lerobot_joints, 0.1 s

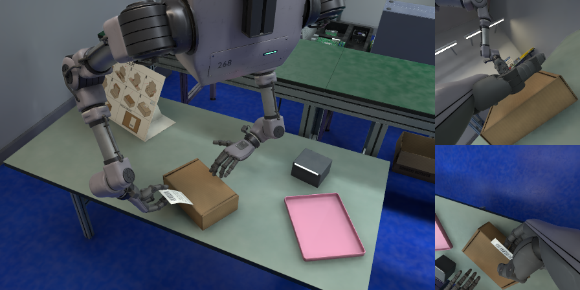R joints -58 18 101 68 -57 43, -76 -188 156, -20 96 -18, 16 -15 -97, 29, tips 15 26 124, 23 70 125, 5 68 125, -11 40 66, -27 38 59. L joints -52 4 79 92 -64 -152, -134 68 98, 11 -46 -88, -16 87 -47, 45, tips 113 -46 54, 26 -105 124, 5 -106 126, -15 -89 123, -39 -101 104. Torso joints 749. Base. Camera 769 -448 1112, -67 36 -65, 46 89 1
{"right_j1.pos": -58.3, "right_j2.pos": 18.4, "right_j3.pos": 101.1, "right_j4.pos": 68.2, "right_j5.pos": -57.2, "right_j6.pos": 42.5, "right_grip.pos": 30, "right_thumb_x.pos": 14.8, "right_thumb_y.pos": 25.5, "right_thumb_z.pos": 124.3, "right_index_x.pos": 22.5, "right_index_y.pos": 70.0, "right_index_z.pos": 125.4, "right_middle_x.pos": 5.0, "right_middle_y.pos": 68.4, "right_middle_z.pos": 125.2, "right_ring_x.pos": -11.3, "right_ring_y.pos": 40.3, "right_ring_z.pos": 65.6, "right_little_x.pos": -27.1, "right_little_y.pos": 38.1, "right_little_z.pos": 59.0, "left_j1.pos": -52.5, "left_j2.pos": 3.6, "left_j3.pos": 79.3, "left_j4.pos": 91.9, "left_j5.pos": -63.5, "left_j6.pos": -151.8, "left_grip.pos": 47, "left_thumb_x.pos": 113.2, "left_thumb_y.pos": -46.0, "left_thumb_z.pos": 54.0, "left_index_x.pos": 25.9, "left_index_y.pos": -105.2, "left_index_z.pos": 124.4, "left_middle_x.pos": 5.0, "left_middle_y.pos": -106.4, "left_middle_z.pos": 125.6, "left_ring_x.pos": -14.5, "left_ring_y.pos": -89.1, "left_ring_z.pos": 122.6, "left_little_x.pos": -39.5, "left_little_y.pos": -100.9, "left_little_z.pos": 103.8, "t1.pos": 748.7, "forward.pos": 0.0, "left.pos": 0.0, "turn_left.pos": 0.0}

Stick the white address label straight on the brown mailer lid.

{"right_j1.pos": -58.0, "right_j2.pos": 17.6, "right_j3.pos": 100.7, "right_j4.pos": 70.3, "right_j5.pos": -59.3, "right_j6.pos": 41.0, "right_grip.pos": 30, "right_thumb_x.pos": 14.9, "right_thumb_y.pos": 26.0, "right_thumb_z.pos": 124.0, "right_index_x.pos": 22.7, "right_index_y.pos": 70.2, "right_index_z.pos": 125.3, "right_middle_x.pos": 5.0, "right_middle_y.pos": 68.9, "right_middle_z.pos": 125.3, "right_ring_x.pos": -11.5, "right_ring_y.pos": 40.2, "right_ring_z.pos": 65.7, "right_little_x.pos": -27.4, "right_little_y.pos": 38.0, "right_little_z.pos": 59.1, "left_j1.pos": -52.0, "left_j2.pos": 5.5, "left_j3.pos": 78.5, "left_j4.pos": 94.1, "left_j5.pos": -64.0, "left_j6.pos": -152.3, "left_grip.pos": 46, "left_thumb_x.pos": 112.5, "left_thumb_y.pos": -45.9, "left_thumb_z.pos": 54.2, "left_index_x.pos": 26.0, "left_index_y.pos": -105.1, "left_index_z.pos": 124.4, "left_middle_x.pos": 5.0, "left_middle_y.pos": -106.7, "left_middle_z.pos": 125.5, "left_ring_x.pos": -14.4, "left_ring_y.pos": -89.6, "left_ring_z.pos": 122.9, "left_little_x.pos": -39.9, "left_little_y.pos": -101.4, "left_little_z.pos": 103.5, "t1.pos": 748.7, "forward.pos": 0.1, "left.pos": 0.2, "turn_left.pos": 0.0}
